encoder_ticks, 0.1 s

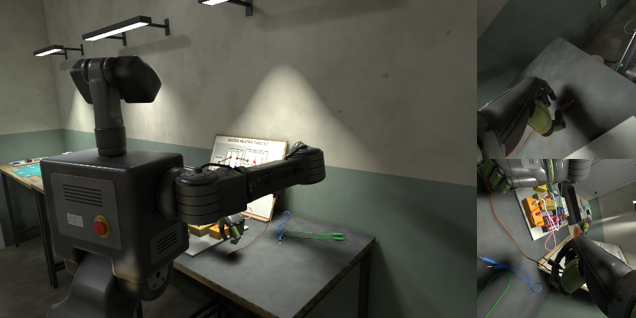R joints 93 30 -99 54 134 -58 -98, 653 -144 161, 42 8 -91, -18 98 1, 1, tips 19 34 106, 19 55 109, 7 45 63, -10 43 56, -22 41 51. L joints 82 16 -100 82 115 -53 -57, 423 -63 44, 0 1 -100, 36 93 1, 12, tips 18 -28 107, 17 -66 107, 6 -43 74, -10 -40 66, -22 -39 59. Torso joints 397. Base. Camera -471 -582 564, 86 46 -21, 46 -89 -4
3106,2386,921,2661,3569,1385,937,1,19,34,106,19,55,109,7,45,63,-10,43,56,-22,41,51,2984,2226,907,2986,3356,1449,1403,12,18,-28,107,17,-66,107,6,-43,74,-10,-40,66,-22,-39,59,397,0,0,2048

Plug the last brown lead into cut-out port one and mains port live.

3105,2385,921,2660,3569,1385,936,0,19,45,100,21,45,103,7,45,63,-11,42,57,-22,41,51,2971,2215,907,2969,3351,1453,1395,12,17,-27,106,17,-66,108,6,-44,75,-10,-40,66,-21,-39,59,397,0,0,2048
